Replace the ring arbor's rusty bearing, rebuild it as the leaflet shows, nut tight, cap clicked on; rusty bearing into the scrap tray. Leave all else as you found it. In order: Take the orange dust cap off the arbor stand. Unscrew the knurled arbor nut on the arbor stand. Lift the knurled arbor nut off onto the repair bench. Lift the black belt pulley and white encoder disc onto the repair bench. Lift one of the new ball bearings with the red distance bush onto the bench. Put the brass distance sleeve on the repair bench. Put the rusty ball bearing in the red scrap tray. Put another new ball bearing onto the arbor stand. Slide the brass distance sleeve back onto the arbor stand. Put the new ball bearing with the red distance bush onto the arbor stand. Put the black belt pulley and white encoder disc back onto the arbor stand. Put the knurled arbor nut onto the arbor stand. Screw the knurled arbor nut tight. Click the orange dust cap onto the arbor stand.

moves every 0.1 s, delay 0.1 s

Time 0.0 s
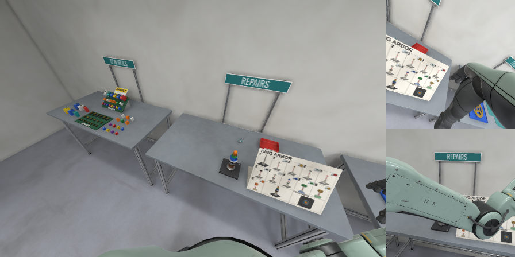C541 R671632295500600500561500579115t519487648i527625649m505626650r484626645e590628254 E537541

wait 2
Ri501500500m501500500r500488501
Ri502500500m502500500r500451492
Ri503500500m502500500r502430465
Rm502500500r503440438
Rr504472445
hold
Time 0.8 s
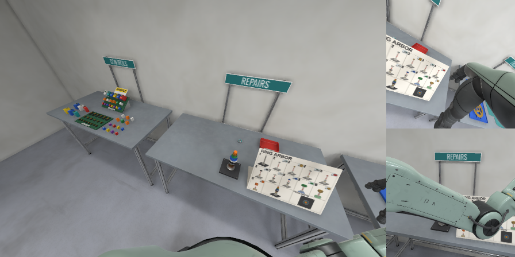C541 R671632295500600500561500579115t519487647i530625649m508626650r487549598e590628254 E537541

Rr500500491
hold
R500497500
R500491500e500491500
R500482500e500482500
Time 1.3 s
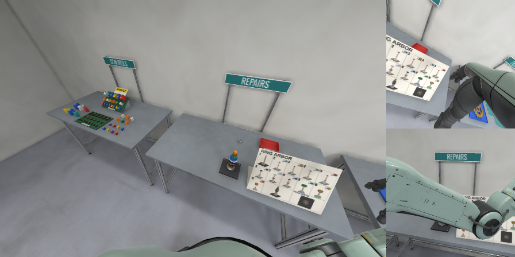C541 R671632295500600500561500579115t519487647i530625649m508626650r487548580e590626254 E537541

R499476500e501477500
R499475500e501477500
R500476500e501478500
R500479500e500479500
R500481500e499480500
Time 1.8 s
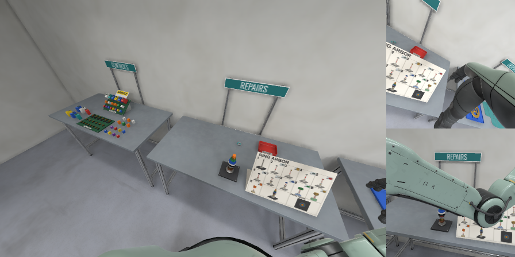C541 R671630295500600500561500579115t519487647i530625649m508626650r487548580e591626254 E537541

R500484500e498482500
R500491500e498489500
hold
hold
hold
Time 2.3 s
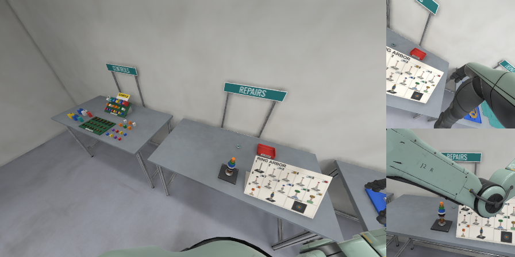C541 R671632295500600500561500579115t519487647i530625649m508626650r487548580e590628254 E538541

hold
hold
B500500504
B500500512
B500500523
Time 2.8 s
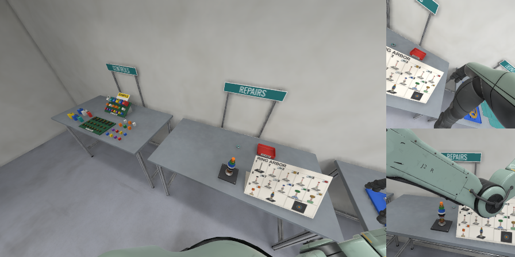C541 R671632295500600500561500579115t519487647i530625649m508626650r487548580e590628254 E537541

R499500502 B500500534
B500500544
R499500502 B500500551
R499500502 B500500556
B500500560
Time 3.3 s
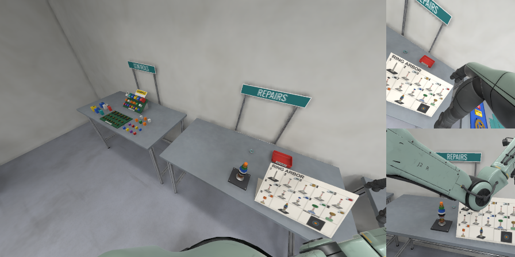C541 R671632295500600500561500579115t519487647i530625649m508626650r487548580e589628256 E537541

B500500562
B500500561
B500500558
B500500554
B500500548
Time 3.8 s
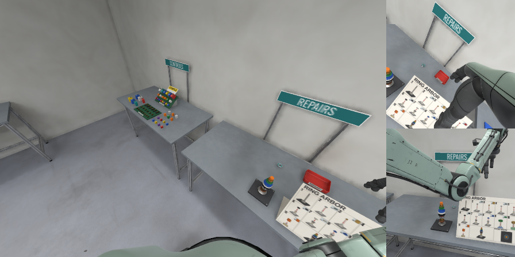C541 R671632295500600500561500579115t519487647i530625649m508626650r487548580e590628254 E537541

B500500539
B500500529
R500500498 B500500519
B501500509
R501499498 B508500502
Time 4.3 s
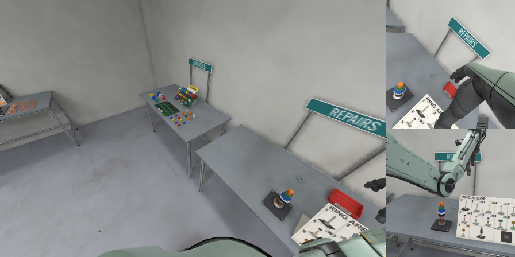C541 R671632295500600500561500579115t519487647i530625649m508626650r487548580e590628254 E538541

B521500499
B533500499
B539500499
R503504505 B537500499
B527500499
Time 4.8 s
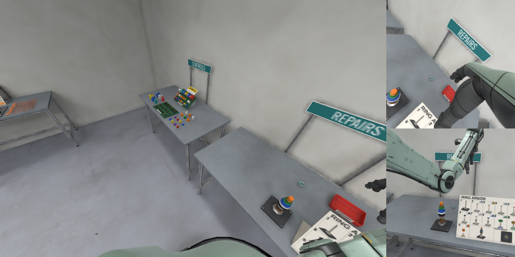C541 R671632295500600500561500579115t519487647i530625649m508626650r487548580e591628255 E538541

B512500500
hold
hold
hold
hold
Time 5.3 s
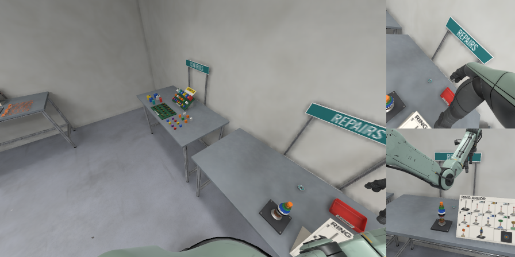C541 R671632295500600500561500579115t519487647i530625649m508626650r487548580e591628256 E538541

hold
hold
hold
hold
hold
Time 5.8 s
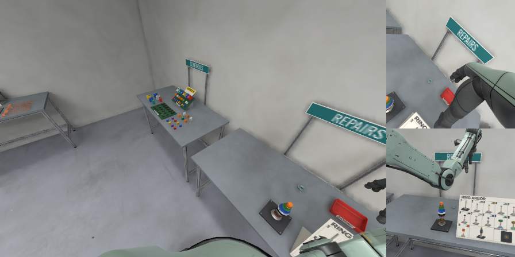C541 R671632295500600500561500579115t519487647i530625649m508626650r487548580e590628255 E537541

R491512506500503500500t500502501i500496501m500498500
R481524511500505500500t500505501i500492501m500495500
R471532515500507500500t500508501i500490500m500492500
R466535516500509500500t500510501i500490500m500490500
R464538517500510500500t500510501i500490500m500489500
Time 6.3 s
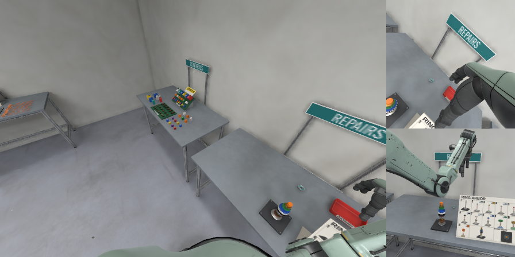C541 R659645300500600500569500572103t519494648i530614650m508618650r487548580e577642257 E537541

R465539517499509500500i500490500m500489500
R466539517499509501500t500505499i500489500m500489500
R466539517500509501500t500503498i500489500m500489500
R466538517500509500500t500506499i500489500m500489500
R468535515500508500500t500508500i500489500m500489500
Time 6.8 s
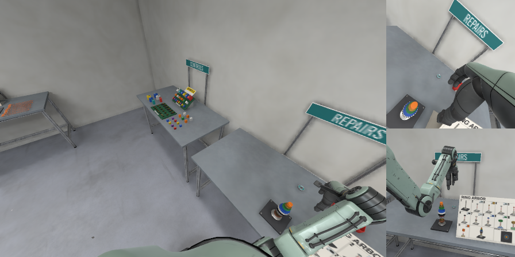C541 R642664308500600500580500560077t520504649i530598650m508602650r487548580e554658259 E537541

R472533514500507500500t500510500i500494500m500489500
R477531512500506500500t500511500i500495500m500495500
R483526508500505500500t500510500i500496500m500495500
R490519505t500510500m500496500
R495511502t500503500i500497500m500497500r500500499
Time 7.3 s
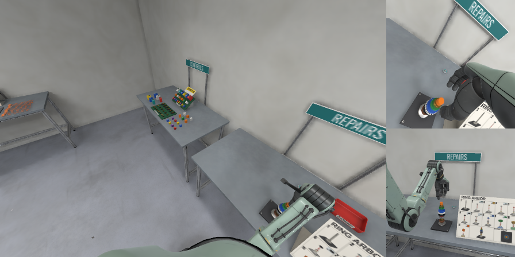C541 R630681314500600500587500550051t520519649i530588650m508589650r487548580e540665257 E537541

R498504501500500500500t501518497i500490498m500489497r500500497
Rt500501500i501500500m500499500r500500499
Rt500502500i500501500m501500500r500500501
R500500500t499495501i500506501m500505502
hold
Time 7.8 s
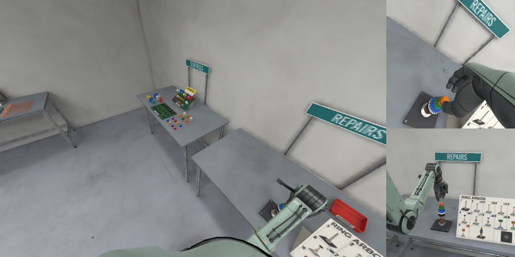C541 R629682315500600500587500550039t520526649i531585650m508585649r487548579e540665257 E537541

hold
R503507497t500504500i500496500m500497500
R506514495t500508499i500497500m500496499r500500499
R505516497t500502500i500499500m500498500r499500500
R502515499t500501500i500499500m500499500r499500500
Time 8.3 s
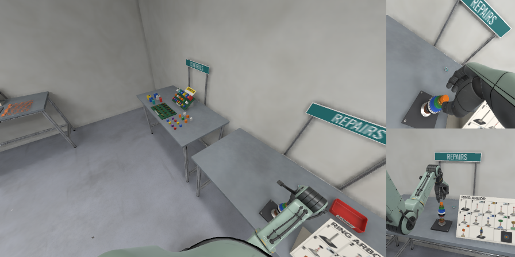C541 R630686314500600500587500550034t520531648i530584650m508583650r487548580e539666256 E537541

R500514499r500500501
R499511500r501500500
R500506500
hold
hold
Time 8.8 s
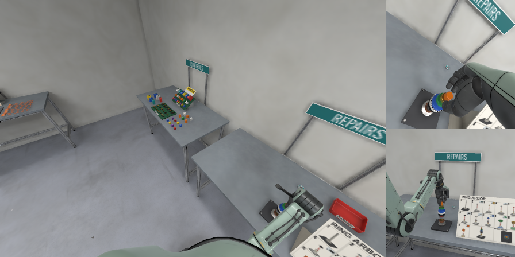C541 R631692314500600500587500550034t519530649i530583650m508583650r487548580e537667255 E537541

Rt500501500i500498500m500498500
Rt500505500i500495500m500495500
Ri500495500m500495500
Rt500504500i500495500m500495500
Rt500504500i500495500m500495500
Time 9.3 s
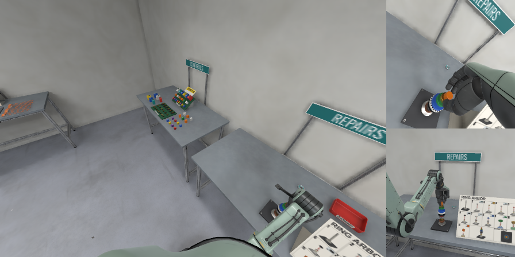C541 R631692314500600500587500550024t520534649i530578650m508578650r487548580e537667255 E537541

Rt500504500i500495500m500495500
Rt500504500i500495500m500495500
Rt500499500i500495500m500495500
Ri500495500m500495500
Ri500499500m500494500
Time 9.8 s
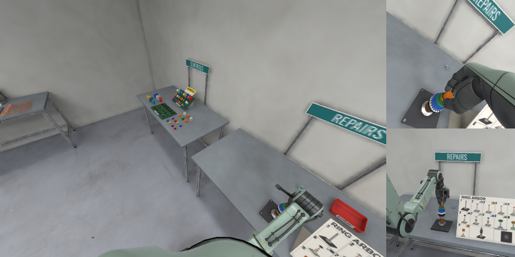C541 R631692314500600500587500550016t520535649i531570651m508570651r487548580e537667255 E537541

Rt501511497i499496498m500497498r500500499
Rt502522494i499493497m500494496r500500496
Rt502522494i499492497m500494496
Rt501519495r500500496
Rm499492496r500500497
